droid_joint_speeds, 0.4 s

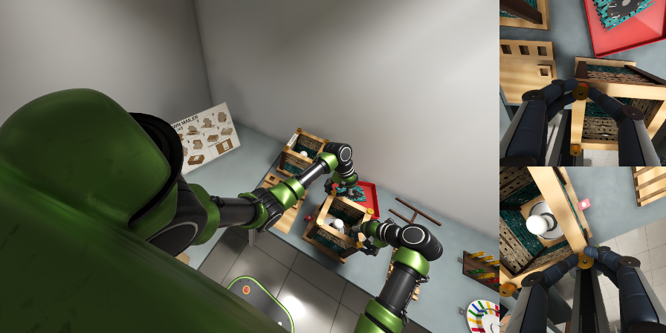R joints -3 6 102 39 -94 112, 511 -130 213, 1 0 -100, -19 -98 0, 11, tips 0 -14 143, 12 10 144, -12 18 146. L joints -11 29 69 38 -84 109, 641 41 212, -1 0 -100, 13 -99 0, 12, tips 0 15 144, 12 -15 146, -12 -15 146. Torso joints 798. Base. Camera 92 47 993, 43 38 -82, 66 -76 0

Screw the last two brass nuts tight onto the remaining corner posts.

[-0.05, -0.11, 0.12, -0.25, 0.39, 0.60, 1.00, 0.000, 0.000, 0.000, 0.000, 0.005, 0.007, 0.000, 0.000, 0.000, 0.01, 0.17, -0.28, 0.06, -0.37, -0.63, 1.00, 0.000, 0.000, 0.000, 0.000, 0.000, 0.000, 0.000, 0.000, 0.000, 0.000, 0.000, 0.000, 0.000]
